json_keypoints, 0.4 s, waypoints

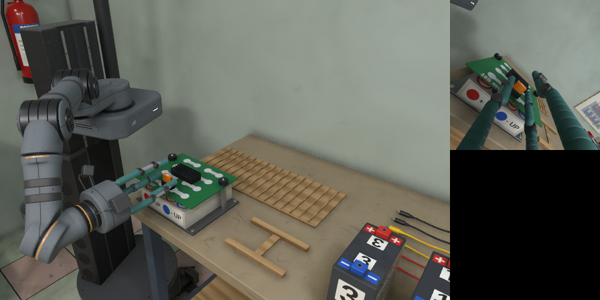R 406 -252 118, 30 96 0, 2 0 100, 47. Base. Camera 816 -867 563, -33 82 -46, 93 37 0
{"arm": {"points": [370.4, -367.1, 118.0, 405.3, -252.3, 84.4, 406.4, -252.6, 151.4]}, "base": [0.0, 0.0, 0.000]}

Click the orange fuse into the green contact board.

{"arm": {"points": [369.3, -370.8, 153.0, 403.6, -255.8, 119.1, 404.8, -256.1, 186.8]}, "base": [0.4, -0.3, 0.001]}
